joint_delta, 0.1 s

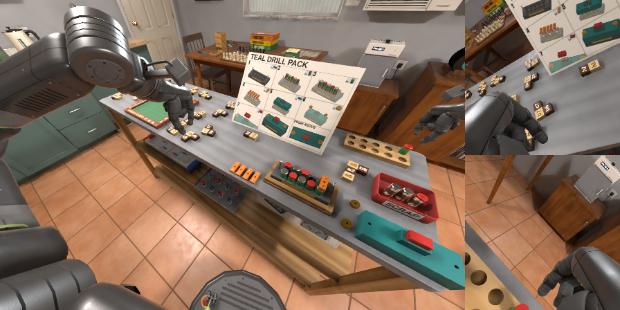R joints 112 46 -109 53 97 -53 10, 689 -424 69, 0 0 -100, 100 -4 0, 18, tips 15 23 124, 15 70 125, 6 43 74, -10 41 66, -22 39 60. L joints 125 69 -87 127 84 -87 58, 422 259 171, 0 0 -100, -100 1 0, 14, tips 15 -27 125, 15 -67 125, 6 -44 74, -10 -40 66, -21 -39 59. Torso joints 212. Base. Head 18 40. Camera 135 26 417, 64 24 -73, 31 -95 -4

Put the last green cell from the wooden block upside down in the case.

R496498501494499505498500t500500500i500500500m500500500r500500500l500500500 L500500500500500500500501t500499500i500500500m500500500r500500500l500500500 B500500500
